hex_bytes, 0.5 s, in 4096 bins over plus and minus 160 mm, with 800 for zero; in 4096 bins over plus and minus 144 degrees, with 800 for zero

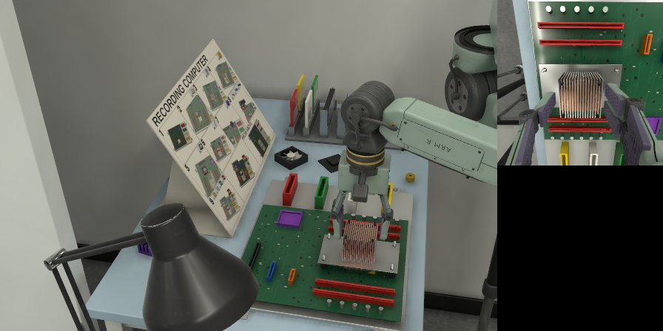R 167 710 880, 0 100 -1, -97 0 25, 68. Base. Camera 809, -3 54 84, 100 5 0

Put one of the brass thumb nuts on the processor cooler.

84BA98696800801821AB5800800800
